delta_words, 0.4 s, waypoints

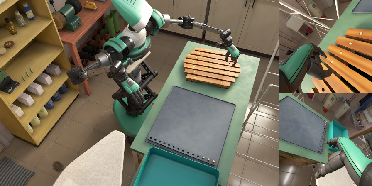R -96 1178 950, 0 100 0, 80 0 -61, 96, tips 15 -12 123, 21 106 124, 4 106 125, -12 107 122, -28 104 102. L 598 1363 1381, 0 100 -1, -66 0 75, 26, tips 15 -19 124, 15 -75 125, 6 -44 74, -9 -40 66, -21 -39 59. Base. Camera 1449, -5 77 63, 100 6 0

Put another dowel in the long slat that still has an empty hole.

R right 0t500500500i500500500m500500500r500500500l500500500 L open 1t500501500i499500500m500500499r500500499l500500499 B524455445
